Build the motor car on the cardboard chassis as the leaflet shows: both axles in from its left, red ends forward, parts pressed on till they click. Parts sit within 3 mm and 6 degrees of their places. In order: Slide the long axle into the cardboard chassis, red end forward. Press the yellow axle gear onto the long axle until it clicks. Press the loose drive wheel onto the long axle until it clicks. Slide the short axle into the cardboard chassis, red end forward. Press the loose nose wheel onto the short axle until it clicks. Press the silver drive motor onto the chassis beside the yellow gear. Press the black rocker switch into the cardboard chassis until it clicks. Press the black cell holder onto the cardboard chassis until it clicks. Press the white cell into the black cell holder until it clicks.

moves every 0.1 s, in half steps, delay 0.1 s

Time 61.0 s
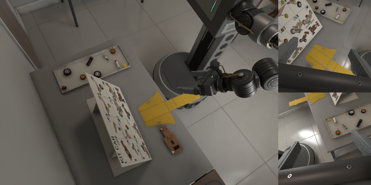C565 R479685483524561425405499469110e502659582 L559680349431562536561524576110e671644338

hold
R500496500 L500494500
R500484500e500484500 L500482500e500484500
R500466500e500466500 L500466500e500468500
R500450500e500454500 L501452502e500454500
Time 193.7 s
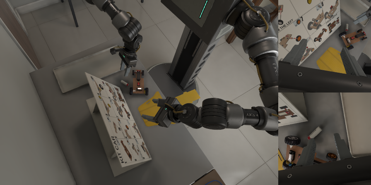C565 R495746396481594471457519588040e461658448 L523703327440571538554500584074e627653302

R495508489506538498500e534474453
R497506488504538498500e535472455
R500504489504536500500e534478457
R500502489505536502500e538480456
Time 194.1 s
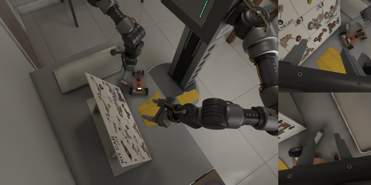C565 R494748394475595480483516597040e467653439 L523703327440571538554500584074e627654302

R501500491507538501500e544480455
R502498488508538503500e544476455
R503498488508536503500e547476456
R505496487508536503500e548490460
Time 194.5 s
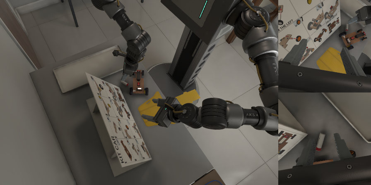C565 R494748391470595492509511599040e476649430 L523702327440571538554500584074e627654302

R503494488509536505500e542500467
R504494490510536504500e546498465
R506494489510536504500e552490463
R506490489510534504500e550488465
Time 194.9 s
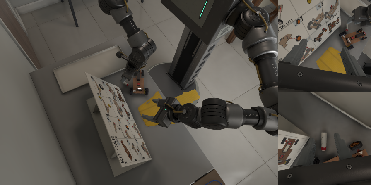C565 R495747389468594506534505594040e485648422 L523703327440571538554500584074e627654302

R507492491510532502500e545494472
R505492491508524503500e541494478
R504494494505516502500e528496484
R502498499503508501500
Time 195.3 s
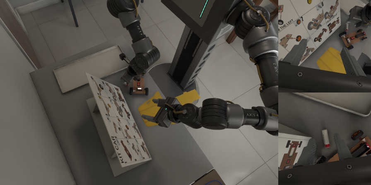C565 R496746387468593519552501585040e494645416 L523703327440571538554500584074e627653302

hold
hold
hold
R500500500
R500504500500500500494
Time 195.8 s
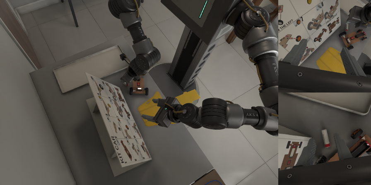C565 R497746387468593520554500584040e496645415 L523702327440571538554500584074e627654302

R498514501
R496526500500498500486
R494536501
R496538502
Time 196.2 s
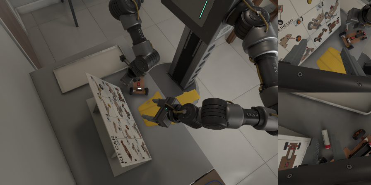C565 R496749386468593520554500584026e496648415 L523703327440571538554500584074e627654302

R498534501
R500524500
R500516500
R501508502500500500497
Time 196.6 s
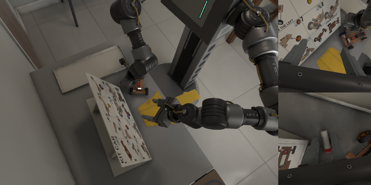C565 R495755387468593520554500584026e497653415 L523703327440571538554500584074e627654302

hold
R500500500
R500500500500500500485
hold
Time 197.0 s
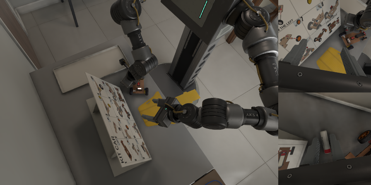C565 R496756387468593520554500584017e497654415 L523703327440571538554500584074e627654302

hold
hold
R500498500500500500495
R500498500500500500504
hold
hold
R500500500
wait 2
R500492500
R501482502500498500500
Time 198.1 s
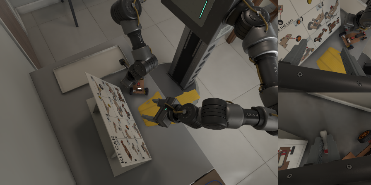C565 R496756387468593520554500584013e498654415 L523703327440571538554500584074e627654302

R498470505500492500500
R496464510500486500500
R492466517500478500500e478456509
R492472523500468500500
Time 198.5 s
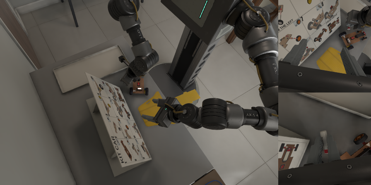C565 R495750388467593518548500588013e495649416 L523703327440571538554500584074e627654302

R495478524502462499500
R497480523502462499500
R498482520500462500500
R498484520500462500500
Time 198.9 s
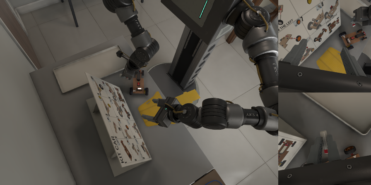C565 R494745393463593509523500597013e490641419 L523703327440571538554500584074e627654302

R501484517500460500500
R503486516500460500500
R504488516499460498500
R506488515502462499500e470494521
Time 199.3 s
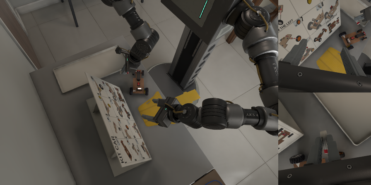C565 R495742396462593498494500600013e486636422 L523703327440571538554500584074e627654302

R507488512502462499500e472498521
R509490511500460500500
R510492509500460500500
R512492508500460500500
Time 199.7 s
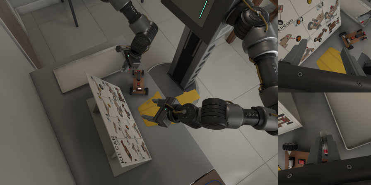C565 R496740398465593488466500594013e482635425 L523703327440571538554500584074e627654302

R514492507500462500500
R514492507500462500500
R516494506499460498500
R516494506499460498500
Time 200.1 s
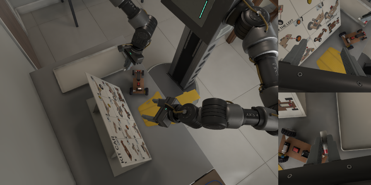C565 R499739400469593479442499581013e479633428 L523703327440571538554500584074e627654302

R519496505500460500500
R519496503500460500500
R522498500500460500500e483498516
R522498500499460498500
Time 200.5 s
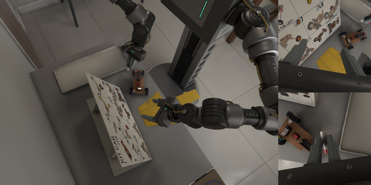C565 R503738400477593471421499561013e475633432 L523703327440571538554500584074e627654302

R523498499500460500500
R523500499500462500500
R524500496500460500500
R526502495499460498500
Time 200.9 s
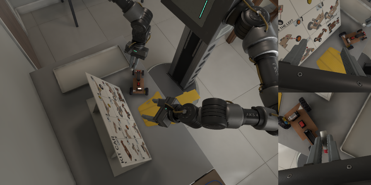C565 R508738400486593466407499537013e471633435 L523703327440571538554500584074e627654302

R527502493499460498500
R529506492500462500500
R525512492500468500500e493516505
R521516493500474500500
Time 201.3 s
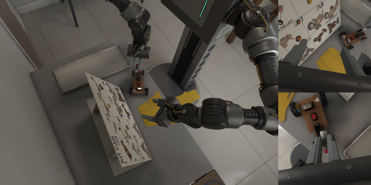C565 R513739398496593463400499510013e468637439 L523703327440571538554500584074e627654302

R514518496499484498500
R506518499499492498500
R500512500
hold
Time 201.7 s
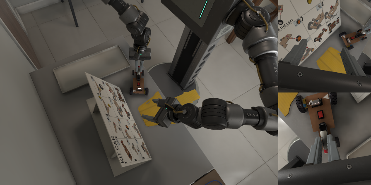C565 R516742397500593463400500500013e467641439 L523703327440571538554500584074e627654302

hold
hold
R501504493
R502510484501500502500
